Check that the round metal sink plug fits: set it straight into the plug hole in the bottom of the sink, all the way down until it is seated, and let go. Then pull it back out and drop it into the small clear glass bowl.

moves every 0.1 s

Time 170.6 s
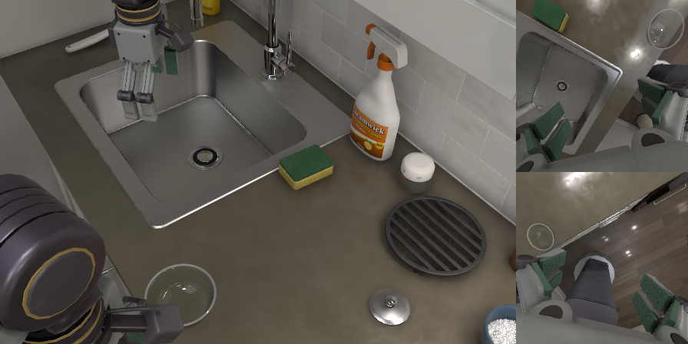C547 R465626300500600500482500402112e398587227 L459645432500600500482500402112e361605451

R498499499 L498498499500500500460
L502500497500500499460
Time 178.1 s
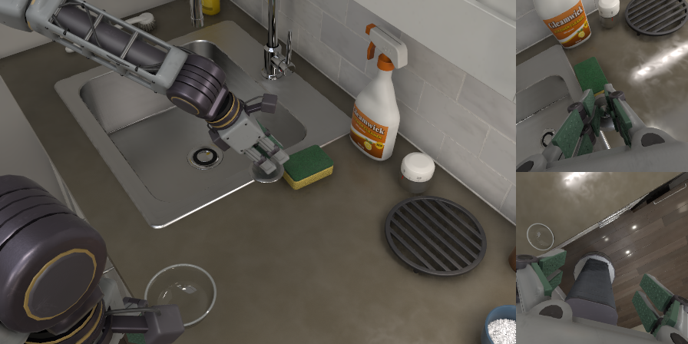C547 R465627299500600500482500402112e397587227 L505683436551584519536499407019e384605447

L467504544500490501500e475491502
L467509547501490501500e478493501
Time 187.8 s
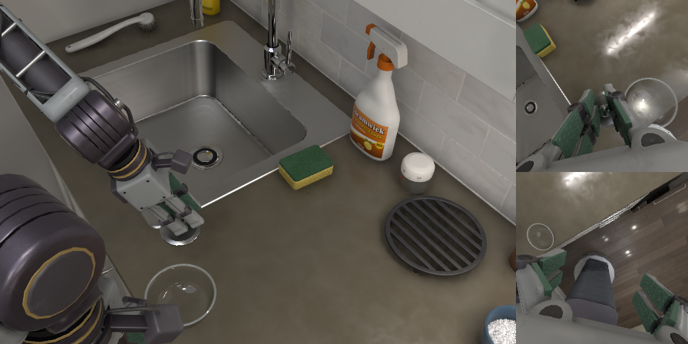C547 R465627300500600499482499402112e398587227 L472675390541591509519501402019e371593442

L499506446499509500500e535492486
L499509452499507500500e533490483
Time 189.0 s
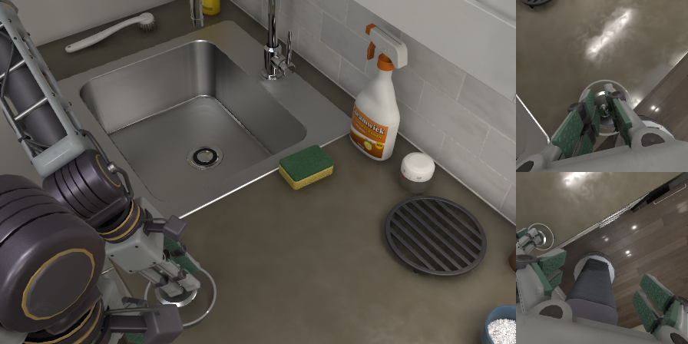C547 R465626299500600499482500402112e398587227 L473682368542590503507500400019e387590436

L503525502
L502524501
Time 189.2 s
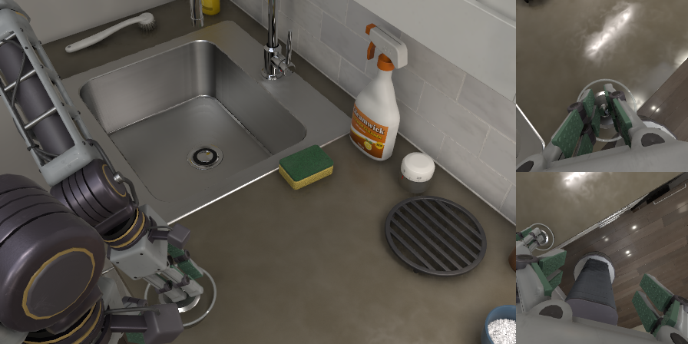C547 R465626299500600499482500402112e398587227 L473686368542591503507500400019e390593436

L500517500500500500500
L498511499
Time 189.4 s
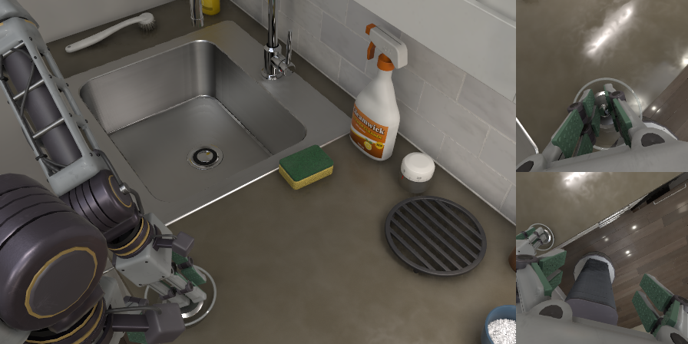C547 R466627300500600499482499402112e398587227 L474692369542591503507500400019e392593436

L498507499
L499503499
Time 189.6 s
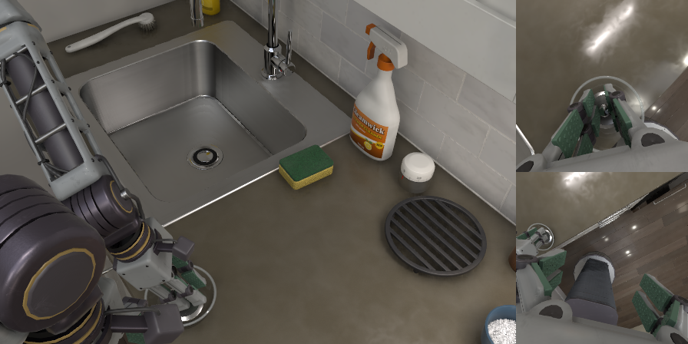C547 R465626299500600499482500402112e398587227 L474694369542591503507500400019e393593436

hold
hold
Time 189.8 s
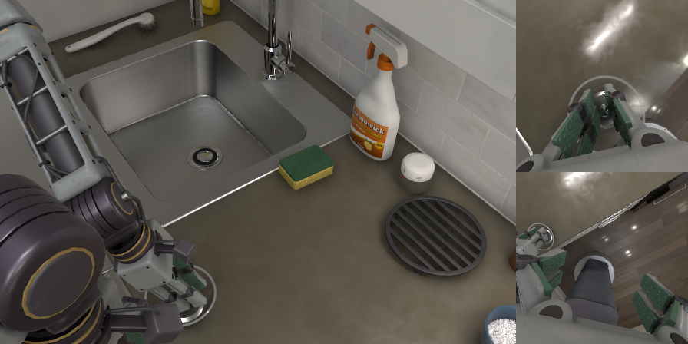C547 R465626300500600499482499402112e398587227 L474694369542591503507500400019e394594435

hold
L498498500500500500515
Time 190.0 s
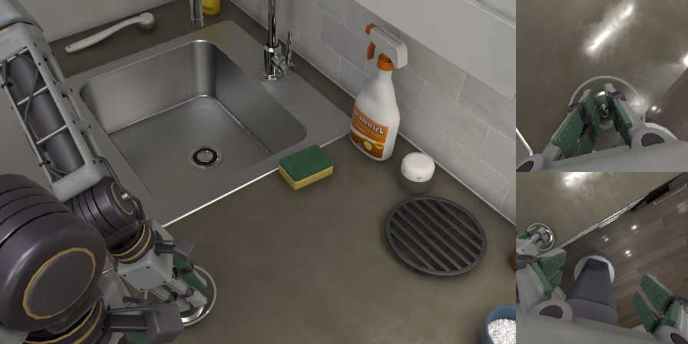C547 R465627300500600499482499402112e398587227 L474694369542591503507500400019e394594435

hold
hold
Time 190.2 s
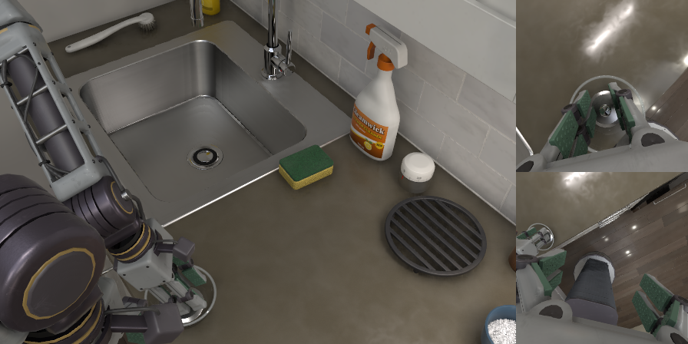C547 R465626300500600499482499402112e398587227 L474694369542591503507500400034e393594436

L499499499
L499498499
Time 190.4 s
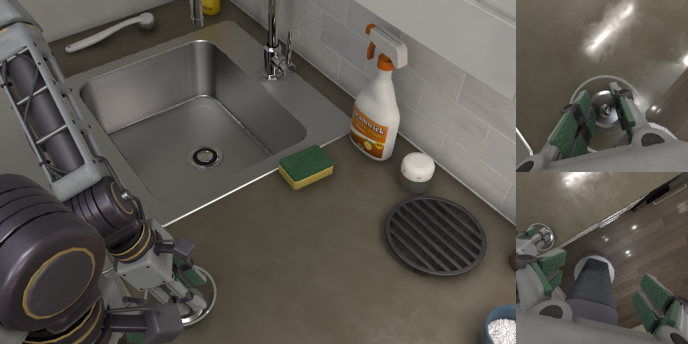C547 R465626300500600499482499402112e398587227 L474694369542591503507500400034e394594436

L498493499
L497486499
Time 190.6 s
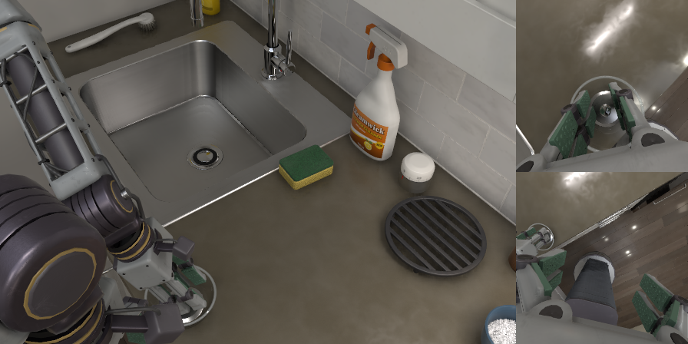C547 R465627299500600499482499402112e398587227 L474693369542591503507500400034e393594436

L496474499
L494463499500500500540
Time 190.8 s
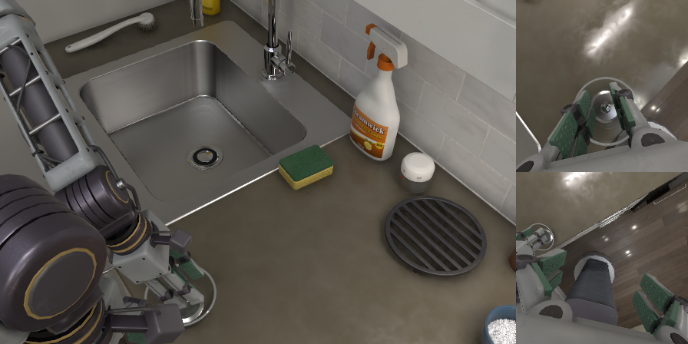C547 R465627300500600499482499402112e398587227 L473689369542591503507500400034e391593437

L488455499500500500540
L482453499501500500540
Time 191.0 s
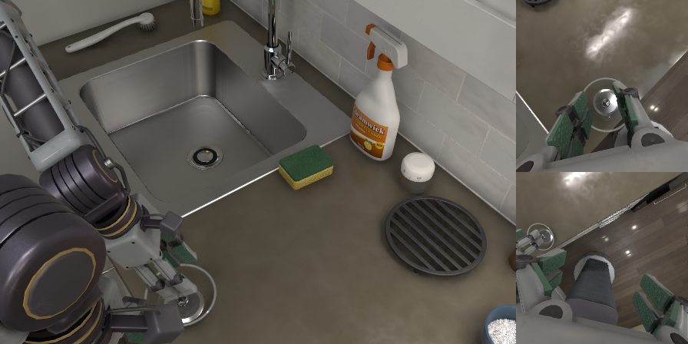C547 R465627300500600499482500402112e398587227 L470678368542591503507500400054e385594439

L479456499501500500540e475498506
L480462498500500500540e479498504
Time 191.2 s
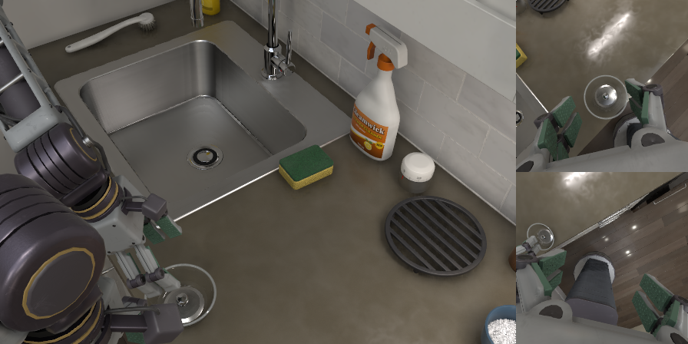C547 R465626300500600499482500402112e398587227 L466669368542591503507500400090e379593441

L485473498500500500529e486499503
L491482499
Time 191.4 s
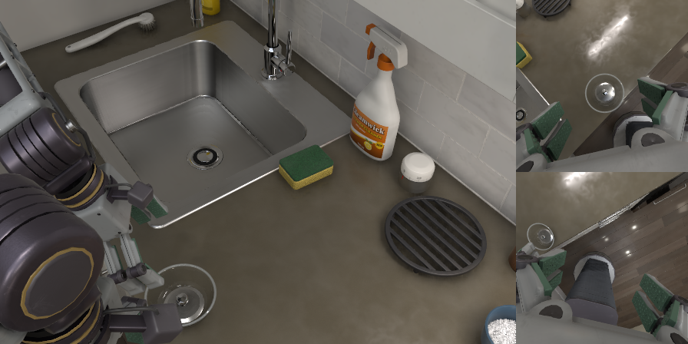C547 R465626299500600500482500402112e398587227 L463664368543590503507500400112e376594442

L495492500
hold
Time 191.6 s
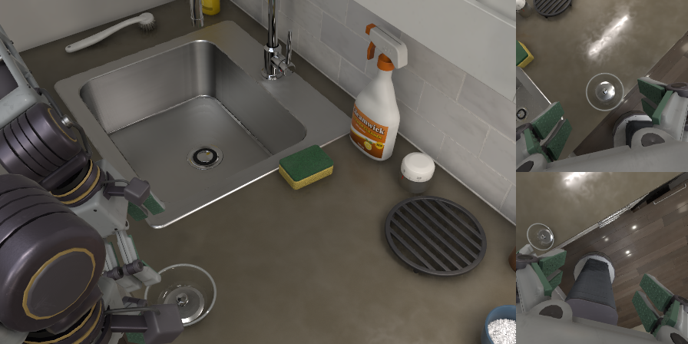C547 R465627300500600499482499402112e398587227 L463663368542591503507500400112e375594442

hold
hold
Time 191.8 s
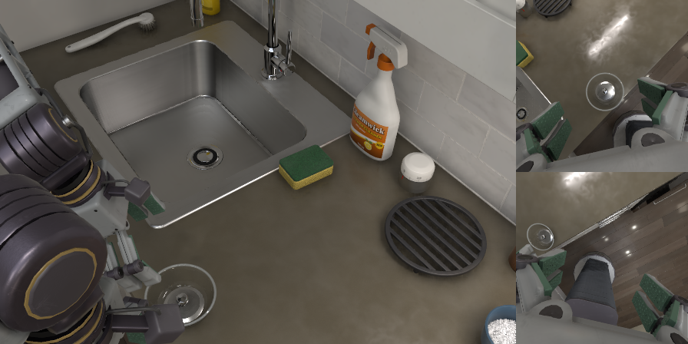C547 R465627300500600499482499402112e398587227 L463663368542591503507500400112e375594442

hold
hold
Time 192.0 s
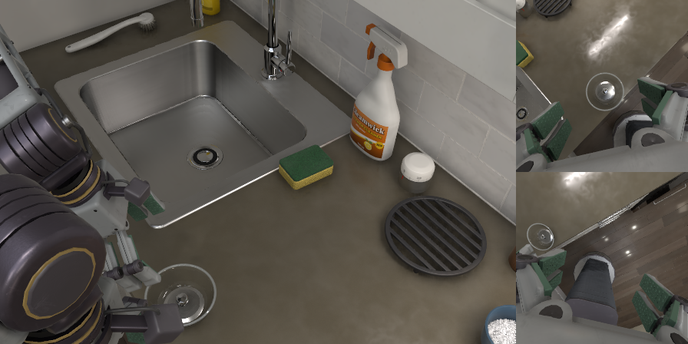C547 R465627300500600499482499402112e398587227 L463663368542591503507500400112e375594442

hold
hold
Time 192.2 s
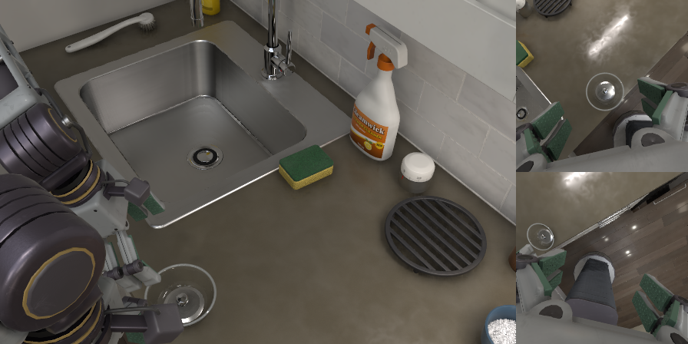C547 R465626300500600499482499402112e398587227 L463663368542591503507500400112e375594442

hold
hold
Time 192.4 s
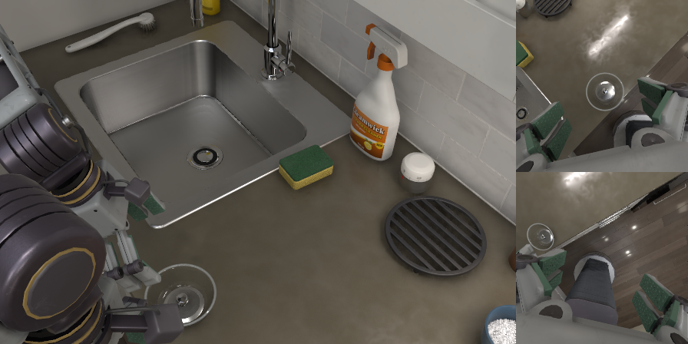C547 R465626300500600499482499402112e398587227 L463663368542591503507500400112e375594442

done
